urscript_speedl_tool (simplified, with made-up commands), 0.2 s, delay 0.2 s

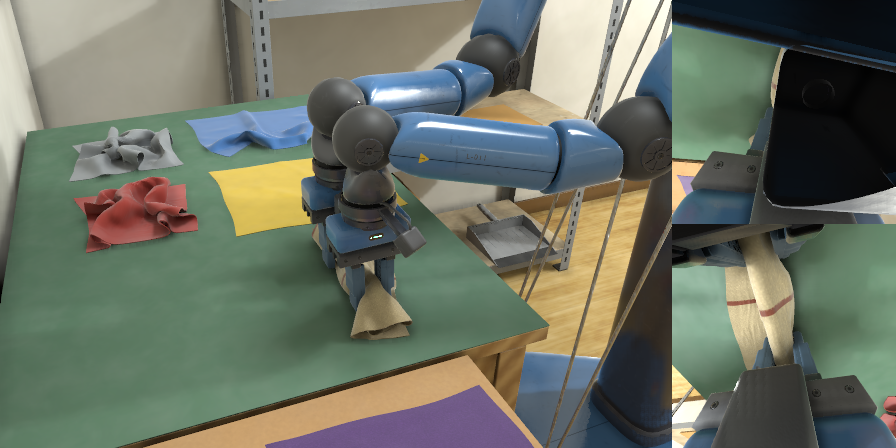R 0 495 761, 2 100 1, -94 2 -33, 27. L 37 494 657, 4 100 1, 94 -4 33, 27. Base. Camera 1312, -1 50 86, 100 2 0

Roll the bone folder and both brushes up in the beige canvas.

right: speedl(in_tool([0.000, 0.000, 0.000, 0.00, 0.00, 0.00]), a=5)
right: rq_move(203)
left: speedl(in_tool([0.000, 0.000, 0.000, 0.00, 0.00, 0.00]), a=5)
left: rq_move(196)
set_base([0.000, 0.000, 0.00])
